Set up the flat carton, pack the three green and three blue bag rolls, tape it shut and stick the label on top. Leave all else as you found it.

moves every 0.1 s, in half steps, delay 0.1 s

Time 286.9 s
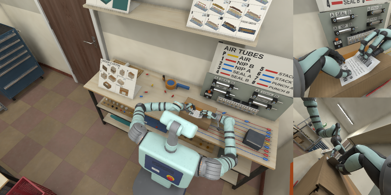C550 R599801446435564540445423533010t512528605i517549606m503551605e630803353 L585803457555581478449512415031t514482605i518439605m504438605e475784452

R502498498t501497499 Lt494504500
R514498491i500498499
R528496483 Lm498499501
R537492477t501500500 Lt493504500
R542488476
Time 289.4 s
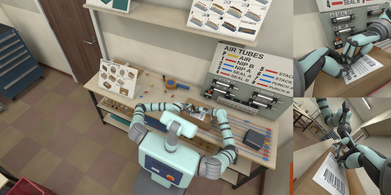C550 R590805455454585527427447543000t511543602i517545606m504545606e631793364 L585804457555581479450513415024t514476603i518442606m504439604e475784452

R537510479t505521488i498484491m502487494 Lt499505501i500497500m499500501
R537510481t504515492i498487493m502489495
R535510481t504509496i499490495m503491496 Lm499500500
R535510481t503502500i499495498m503494498 Lt499503501i500502500m499503501
R521510486t502497502i498498500m501494498
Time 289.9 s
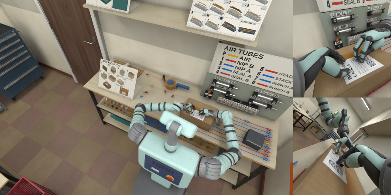C550 R599805449454584527427446543000t512549600i519540604m503545606e635793359 L585804457555581479449512415025t514477604i518440605m505439605e475784452

R509510494t500496502i497499500m500495498
Ri498497499
Rm501493497 Lm499503500
Rt502497501
R504506499 L500508498
R504488499t501488504i500505501m501501499 L500490498t498507501i500495501m499498501
R509466498t501468506i502523503m500515501 L496466501497500504500t498517501i500485501m499489501
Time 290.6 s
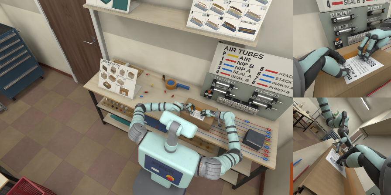C550 R602805448454584527427446543000t511548601i518542605m503547607e636793357 L585804458555581479450512415024t514477604i518443605m505439605e475784452

R521438486502500502500t501459504i501535501m499534499 L472436515t499522500i500479500m499481500
R537422471503500507500t501454503i502534501m499530500 L441420529t500519499i500482499m499482499
R550414463506500509500t501471498i498522497m501519498 L423414537
R561412460506500509500m501509498 L417414544
R568414459506500511500i498504499 L419416549t500502500m500499500
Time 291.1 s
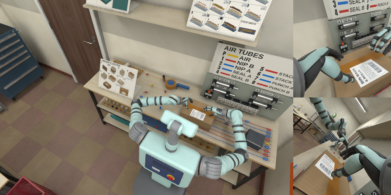C550 R611788443451582529429443542059t512505606i520576607m502576606e642786353 L574788464554581478450511414067t513500605i518421606m503421605e466772456

R567418461506500511500e517474487 L423420545
R542446474504498509500 L451448529e458456493
R514480491 L482478510
hold
hold
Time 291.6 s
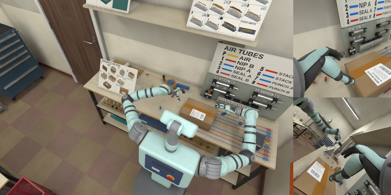C550 R624772435445577533434436539070t513498604i518580605m503580605e646779350 L559772473554581478449511414070t513502604i518420605m503419605e451759455

hold
hold
R497498495
hold
hold
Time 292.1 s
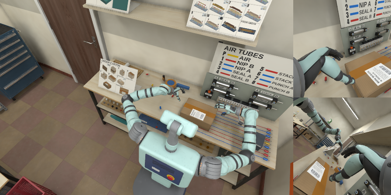C550 R624772435444577532434436539070t513498604i518580606m503580605e646779349 L559772473554581478449511414070t513502605i518420605m503420605e451759455

hold
hold
hold
R498498498
hold
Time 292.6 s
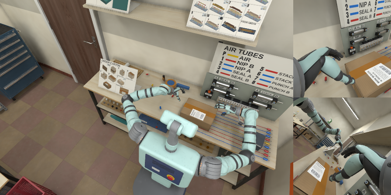C550 R624772435444577532434436539070t513498604i518580606m503580605e646779349 L559772473554581478449511414070t513502605i518420605m503420605e451759455

hold
hold
hold
hold
hold
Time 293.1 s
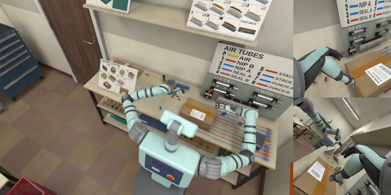C550 R624772435444577532434436539070t513498604i518580606m503580605e646780349 L559772473554581478449511414070t513502605i518420605m503420605e451759455

done
